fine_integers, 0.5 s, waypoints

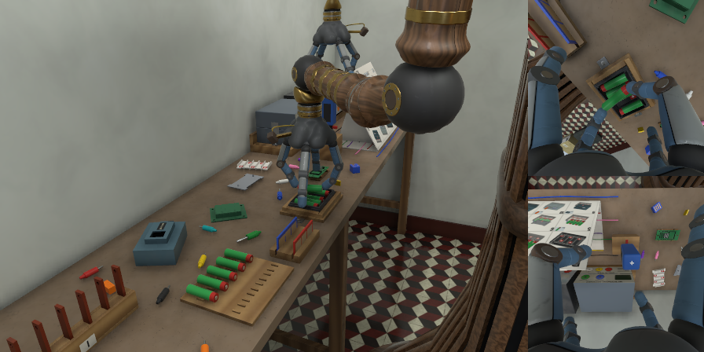R 517 -543 281, 0 0 -100, 71 71 0, 121, tips 0 -70 179, 146 0 158, 0 70 179, -146 0 158. L 410 -82 83, 0 1 -100, 97 23 0, 59, tips 0 39 179, 116 0 177, 0 -40 178, -115 0 177. Base. Camera 35 820 513, 46 -80 -39, -88 -47 -5
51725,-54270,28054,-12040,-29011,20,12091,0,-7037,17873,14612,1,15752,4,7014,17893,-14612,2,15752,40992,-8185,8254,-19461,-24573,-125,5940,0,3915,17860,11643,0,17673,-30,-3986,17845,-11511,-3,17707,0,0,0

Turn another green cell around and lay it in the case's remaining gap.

51694,-54200,28096,-12043,-29011,14,12075,0,-7008,17870,14562,1,15734,4,6980,17904,-14562,2,15734,41403,-12735,7054,-21948,-22448,-31,4468,0,3184,17611,11651,0,17666,-23,-2825,17422,-11517,-2,17700,-7,-2,-2
